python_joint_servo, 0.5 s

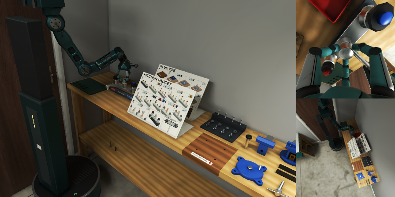R joints 35 20 101 22 -87 148, 468 -225 127, -1 -1 -100, -100 -3 1, 38, tips 0 -27 152, 25 14 152, -23 13 152. Torso joints 832. Base. Camera -791 -1239 791, 76 47 -45, 55 -83 5
arm.servo_j([0.616, 0.341, 1.758, 0.392, -1.517, 2.590])
arm.gripper.move(0.038)
arm.move_thumb(0.000, -0.027, 0.152)
arm.move_index(0.025, 0.014, 0.152)
arm.move_middle(-0.023, 0.013, 0.152)
torso.move(0.832)
base.move(0.000, 0.000, 0.000)

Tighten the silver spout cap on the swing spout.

arm.servo_j([0.685, 0.502, 1.487, 0.756, -1.928, 1.808])
arm.gripper.move(0.040)
arm.move_thumb(0.000, -0.029, 0.152)
arm.move_index(0.025, 0.015, 0.152)
arm.move_middle(-0.024, 0.015, 0.152)
